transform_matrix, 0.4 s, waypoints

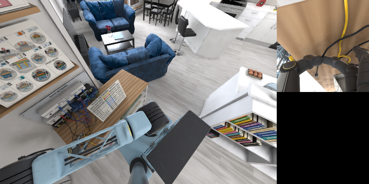R 389 515 850, 17 -37 -92, 98 1 18, 0, tips 0 -12 159, 30 94 176, 0 7 162, -30 94 176. Base. Camera -7 159 1899, 41 -35 -84, -65 -76 0
matrix: 0.060 0.984 0.168 0.389 0.930 0.005 -0.366 0.515 -0.361 0.178 -0.915 0.850; gripper: 0.000; thumb: 0.000 -0.012 0.159; index: 0.030 0.094 0.176; middle: 0.000 0.007 0.162; ring: -0.030 0.094 0.176
base: 0.000 0.000 0.000

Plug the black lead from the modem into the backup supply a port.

matrix: 0.038 0.984 0.176 0.391 0.931 0.029 -0.363 0.526 -0.363 0.177 -0.915 0.846; thumb: 0.000 -0.002 0.153; index: 0.030 0.094 0.177; middle: 0.000 -0.010 0.151; ring: -0.030 0.094 0.177
